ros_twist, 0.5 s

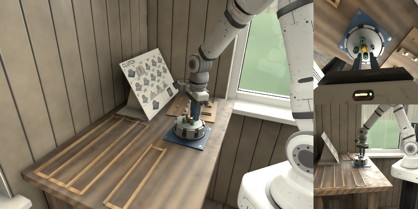R 131 -432 89, 0 0 -100, -9 -100 0, 23. Base. Camera 540 220 507, -31 -84 -44, -94 34 1

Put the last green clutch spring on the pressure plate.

twist: {linear: {x: -0.043, y: -0.038, z: 0.069}, angular: {x: 0.00, y: 0.00, z: -0.13}}
gripper: {position: 0.023}
cmd_vel: {linear: {x: 0.000, y: 0.000}, angular: {z: 0.000}}
